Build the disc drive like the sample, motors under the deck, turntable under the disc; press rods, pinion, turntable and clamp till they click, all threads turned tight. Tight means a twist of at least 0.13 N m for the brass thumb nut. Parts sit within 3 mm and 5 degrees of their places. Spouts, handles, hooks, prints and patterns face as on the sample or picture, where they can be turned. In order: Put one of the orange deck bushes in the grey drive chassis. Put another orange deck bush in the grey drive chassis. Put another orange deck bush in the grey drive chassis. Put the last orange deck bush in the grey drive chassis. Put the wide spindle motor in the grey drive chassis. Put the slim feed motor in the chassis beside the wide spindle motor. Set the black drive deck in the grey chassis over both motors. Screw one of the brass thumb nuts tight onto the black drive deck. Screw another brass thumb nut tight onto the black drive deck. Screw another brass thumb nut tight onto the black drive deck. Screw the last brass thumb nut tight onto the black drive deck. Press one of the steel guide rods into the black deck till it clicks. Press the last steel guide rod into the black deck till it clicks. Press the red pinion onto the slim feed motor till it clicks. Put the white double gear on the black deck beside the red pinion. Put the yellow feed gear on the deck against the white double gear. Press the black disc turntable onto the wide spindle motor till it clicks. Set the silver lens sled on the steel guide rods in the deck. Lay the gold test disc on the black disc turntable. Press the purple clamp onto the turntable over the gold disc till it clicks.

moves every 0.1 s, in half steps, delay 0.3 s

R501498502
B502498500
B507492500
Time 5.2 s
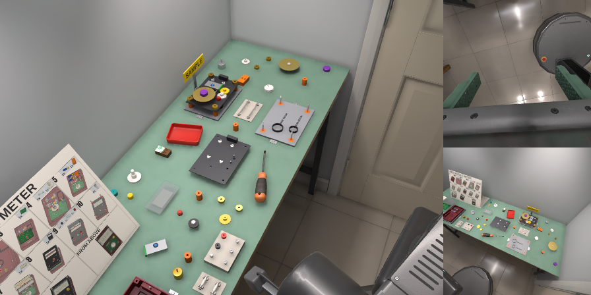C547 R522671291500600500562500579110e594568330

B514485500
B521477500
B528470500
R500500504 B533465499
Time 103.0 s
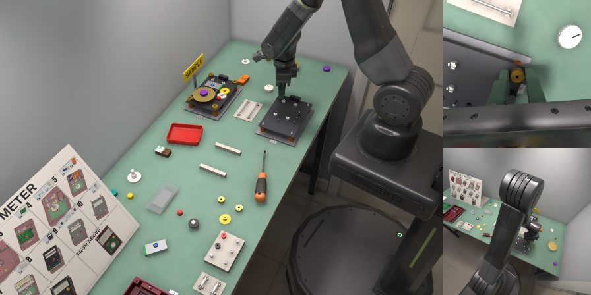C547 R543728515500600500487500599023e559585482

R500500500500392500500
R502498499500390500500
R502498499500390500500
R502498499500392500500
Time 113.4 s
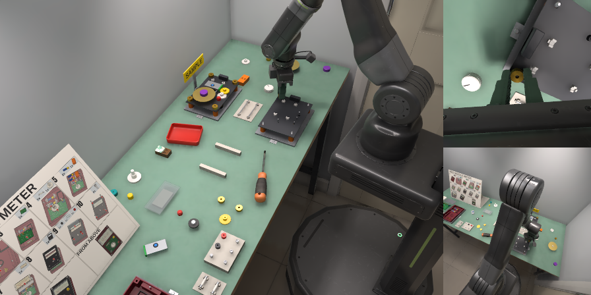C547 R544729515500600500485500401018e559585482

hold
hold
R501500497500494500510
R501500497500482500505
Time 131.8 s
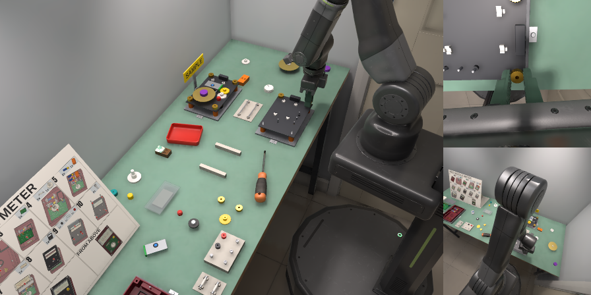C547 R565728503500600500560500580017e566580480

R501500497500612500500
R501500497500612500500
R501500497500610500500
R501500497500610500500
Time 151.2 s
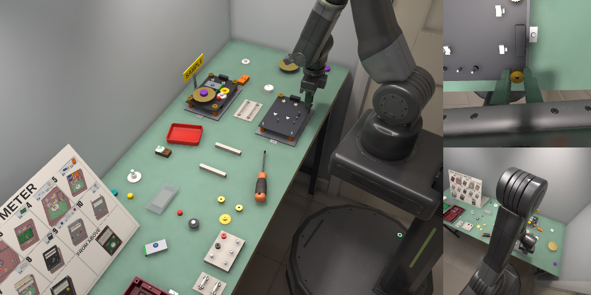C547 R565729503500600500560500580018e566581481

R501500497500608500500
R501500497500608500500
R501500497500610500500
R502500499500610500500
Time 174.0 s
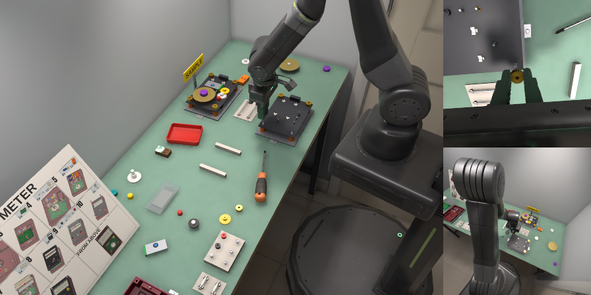C547 R526721482500600499453500412017e557579457

R502498499
R503500501
R502508499
R502516499
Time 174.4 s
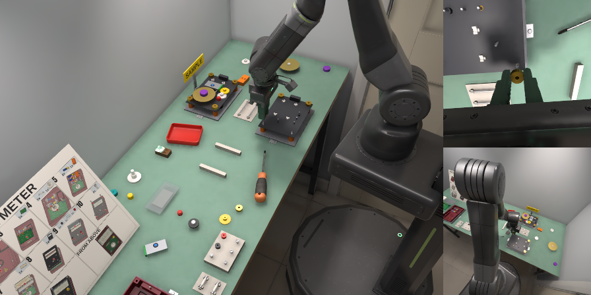C547 R525721482500600501453501412017e556579457

R502522499
R502524499
R502518499
R502512499
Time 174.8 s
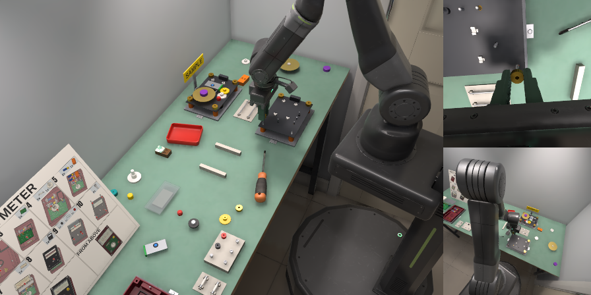C547 R525724482500600500453500412017e553581458

R503510501
R503508501
hold
hold
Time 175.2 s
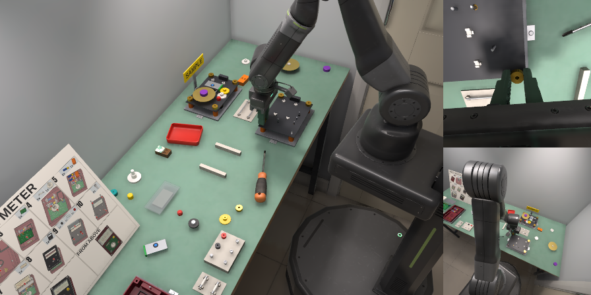C547 R525728482500600500453500412017e550583459

R502500499500546500500
R502500499500592500500
R502500499500608500500
R503500501500610500500
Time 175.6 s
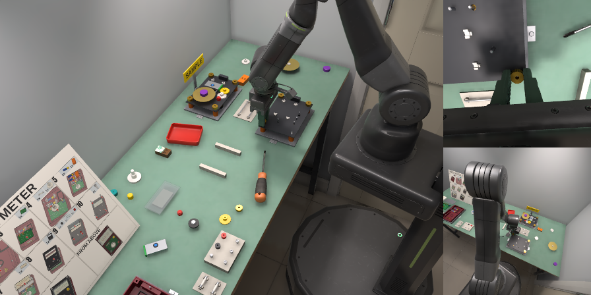C547 R525728482500600500449500414017e550583459

R503500501500610500500
R503500501500610500500
R503500501500608500500
R503500501500608500500
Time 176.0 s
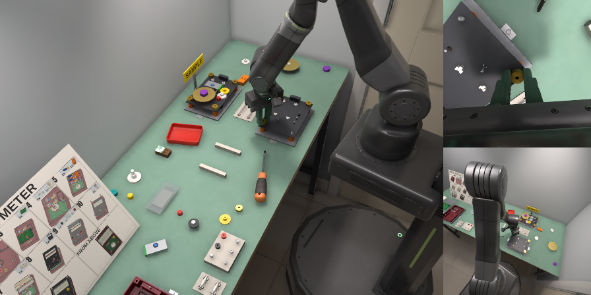C547 R525728482500600500402500479017e549583459

R503500501501610502500
R503500501501610502500
R503500501500610500500
R503500501500610500500
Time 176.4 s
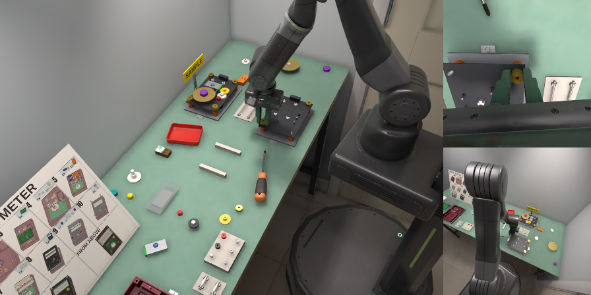C547 R525728482500600500418500557017e549583459

R503500501500610500500
R503500501500610500500
R503500501500610500500
R504500500500608500500
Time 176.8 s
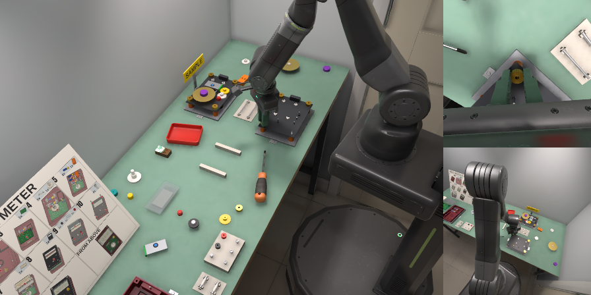C547 R525728482500600500487500599017e549583459

R504500500500608500500
R504498498500610500500
R504498498500610500500
R502498499500610500500
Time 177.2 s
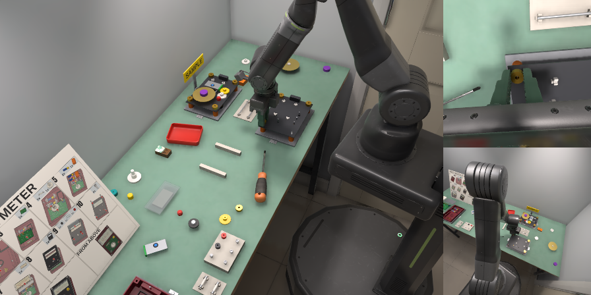C547 R525729482500600500565500576017e550583459

R502498499500610500500
R502498499500610500500
R502498499500608500500
R502498499500608500500
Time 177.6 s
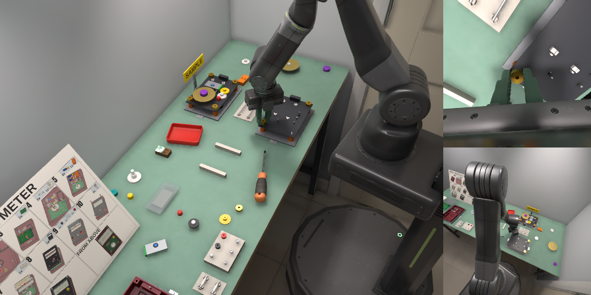C547 R525729482500600500600500503017e549583459

R502498499500610500500
R502498499500610500500
R502498499500610500500
R502498499498602501500
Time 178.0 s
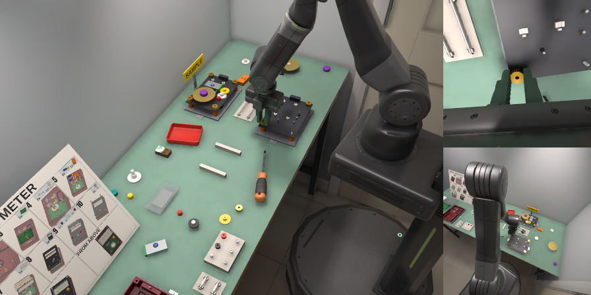C547 R525729482500600500570500429017e549583459

R502498499498564501500
hold
hold
R502498499500500500500
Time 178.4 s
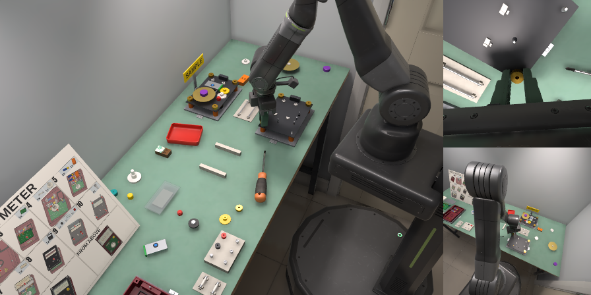C547 R526729482500600500501500400017e549583459

hold
hold
R502498499500494500510
R502498499500482500506
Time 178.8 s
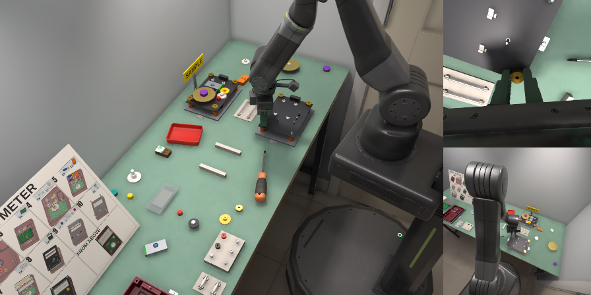C547 R525729482500600500497500400017e549583459

R502498499500446500500
R502498499500410500500
R502498499500394500500
R502500499500392500500
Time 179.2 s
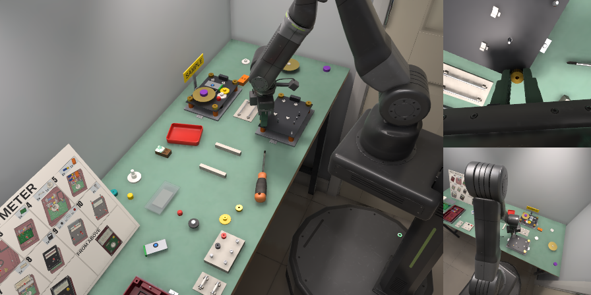C547 R525729482500600500517500401017e549583459

R503500501500392500500
R503500501500392500500
R502498499500390500500
R502498499500390500500
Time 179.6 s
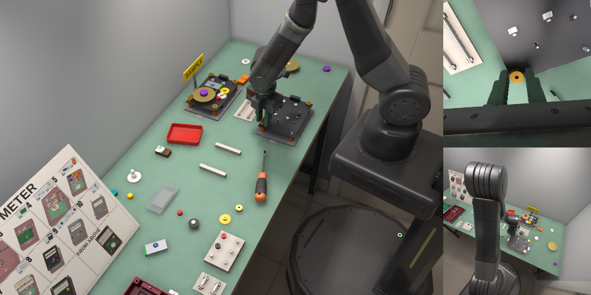C547 R525729482500600500583500444023e549583459

R502498499500392500500
R500500500500392500500
R500500500500390500500
R503498501500390500500
